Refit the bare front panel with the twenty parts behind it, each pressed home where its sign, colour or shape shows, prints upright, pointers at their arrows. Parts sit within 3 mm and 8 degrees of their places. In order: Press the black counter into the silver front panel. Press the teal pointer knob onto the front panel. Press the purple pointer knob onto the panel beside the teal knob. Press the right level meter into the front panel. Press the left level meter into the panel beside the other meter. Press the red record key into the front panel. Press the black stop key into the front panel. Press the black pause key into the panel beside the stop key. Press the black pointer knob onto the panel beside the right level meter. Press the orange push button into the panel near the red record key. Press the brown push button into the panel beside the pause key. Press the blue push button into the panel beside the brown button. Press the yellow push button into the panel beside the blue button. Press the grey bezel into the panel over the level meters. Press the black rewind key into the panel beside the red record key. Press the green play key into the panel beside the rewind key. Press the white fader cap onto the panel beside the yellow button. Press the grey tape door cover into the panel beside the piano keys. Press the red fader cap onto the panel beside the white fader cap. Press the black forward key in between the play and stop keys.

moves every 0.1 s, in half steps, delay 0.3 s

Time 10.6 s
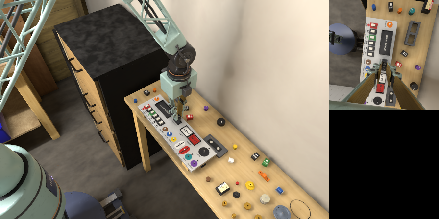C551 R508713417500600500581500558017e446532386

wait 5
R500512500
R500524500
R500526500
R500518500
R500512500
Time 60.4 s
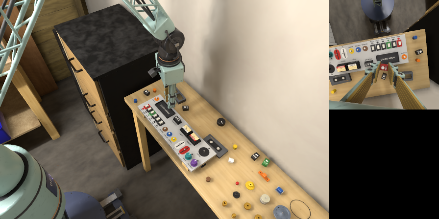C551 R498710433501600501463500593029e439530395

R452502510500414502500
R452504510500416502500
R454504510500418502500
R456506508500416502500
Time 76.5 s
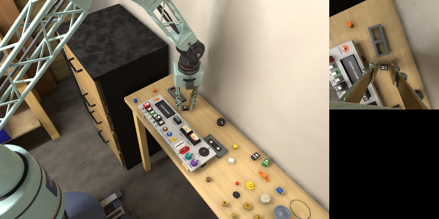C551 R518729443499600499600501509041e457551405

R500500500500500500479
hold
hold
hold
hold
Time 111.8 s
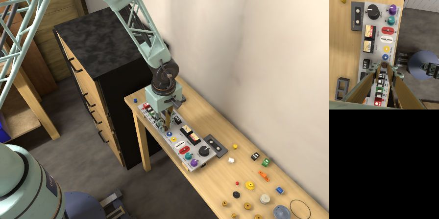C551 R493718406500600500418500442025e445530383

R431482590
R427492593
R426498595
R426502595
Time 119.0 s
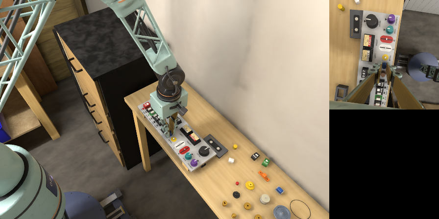C551 R498721399500600500418499442016e449531379

R500512500
R500518500
R500522502
hold
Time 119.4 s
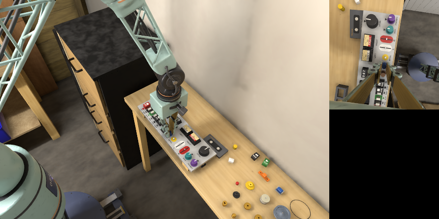C551 R498721399500600500418500442016e449531379

R500520502
hold
hold
R500510502
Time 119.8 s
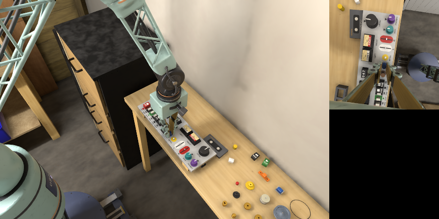C551 R498721399500600500418500442016e449531379

R500504502500500500510
R500502502502500500509
hold
R500500500
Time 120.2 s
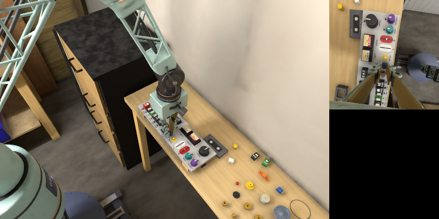C551 R498721399500600500418500442016e449531379

R500494500
R500474500
R506456498500500500504
R536450493
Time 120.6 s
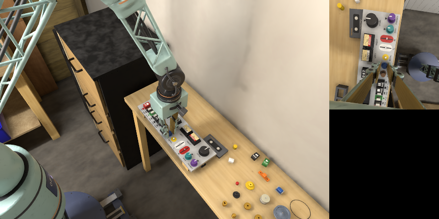C551 R498721399500600500418500442025e449531379

R573458487
R599472482
R611484480
R615492478
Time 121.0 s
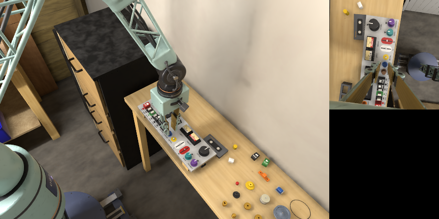C551 R501714399500600500418501442029e445527376

R617496478
R617500478
R617504480
R617508478
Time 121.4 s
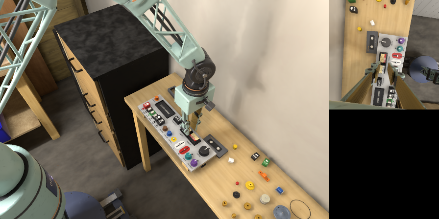C551 R523709395498600501418499442029e453533371

R613510478
R603514482
R589518483
R570520489
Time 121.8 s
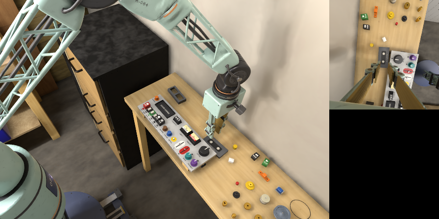C551 R547709390497600500418498442029e466544368

R550522490
R526518495
R510514498
R504506500
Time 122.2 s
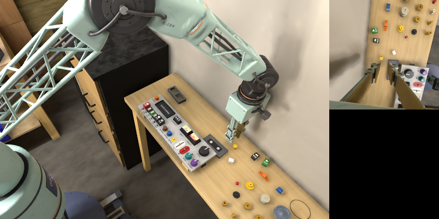C551 R566712387497600500418498442029e477556366

hold
hold
hold
R502522500
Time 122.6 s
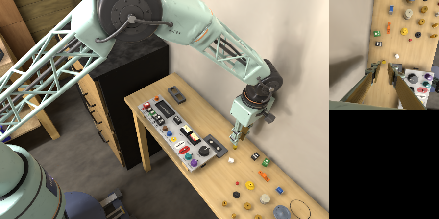C551 R570715386499600500418499442029e479559366

R502542500
R502556500
R500550498
R500542500
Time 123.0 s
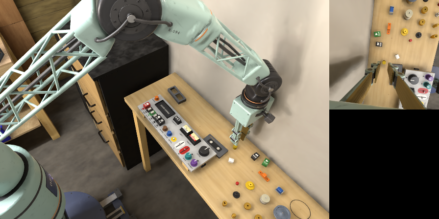C551 R570716386500600500418500442029e479559366

R500532500
R500522500
R500514500
R500506500
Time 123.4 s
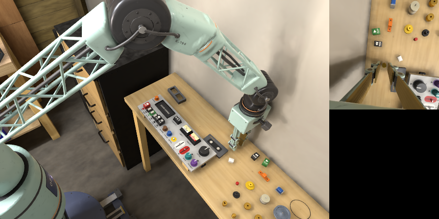C551 R570727386499600500418500442029e483565367

hold
hold
R500500500500500500480
hold
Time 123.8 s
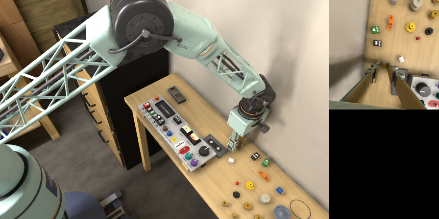C551 R570730386500600500418500442029e484567367

hold
hold
hold
hold
hold
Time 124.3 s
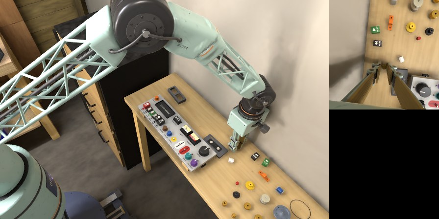C551 R570730386500600500418500442017e484567367

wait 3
R500476500
R496452500
R474430501
R450430504
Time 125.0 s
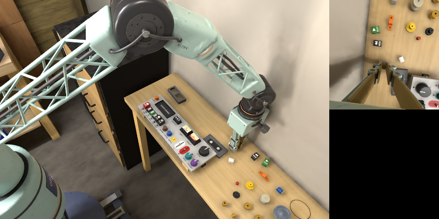C551 R570730386500600500418500442017e484567367

R422438507
R404454508
R394472510
R387480512
